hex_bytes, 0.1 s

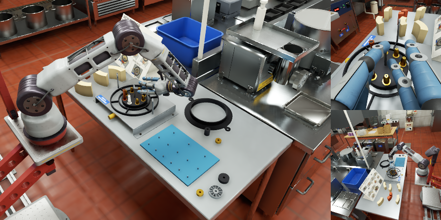R -85 850 1183, -85 31 43, 45 0 89, 25, tips 19 0 153, 18 41 157, -18 9 156, -18 -27 158. Base. Camera 1012, 2 65 76, 100 -3 0

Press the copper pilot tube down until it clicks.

800800800800800800B3C8007C880980080D7F8800800800800800800800800800
